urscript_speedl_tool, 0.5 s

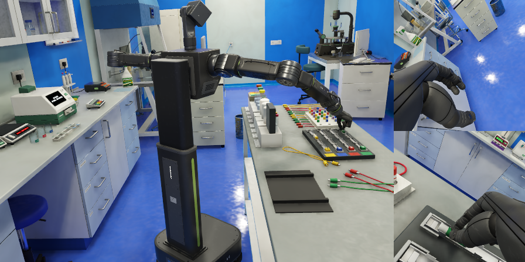R 704 570 1597, 1 97 23, 100 -1 -4, 0, tips 13 34 104, 14 43 106, 6 36 61, -9 34 55, -18 33 49. L -287 410 2262, 0 100 0, 10 0 -99, 36, tips 13 -15 105, 20 -64 105, 6 -64 105, -8 -34 55, -18 -33 50. Base. Camera 614, -2 32 95, 100 6 0

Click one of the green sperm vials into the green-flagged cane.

speedl(in_tool([-0.003, -0.003, 0.009, 0.00, 0.00, 0.00]), a=5) # right
rq_move(255) # right
set_thumb([0.000, 0.005, -0.002]) # right
set_index([0.001, -0.004, -0.003]) # right
set_middle([0.000, 0.000, -0.010]) # right
set_ring([0.000, -0.001, -0.006]) # right
set_little([0.000, 0.001, -0.007]) # right
speedl(in_tool([-0.003, 0.000, 0.001, 0.00, 0.00, 0.00]), a=5) # left
rq_move(141) # left
set_thumb([0.000, 0.000, 0.000]) # left
set_index([0.000, 0.000, 0.000]) # left
set_middle([0.000, 0.000, 0.000]) # left
set_ring([0.000, 0.000, 0.000]) # left
set_little([0.000, 0.000, 0.000]) # left
set_base([0.000, 0.000, 0.000])
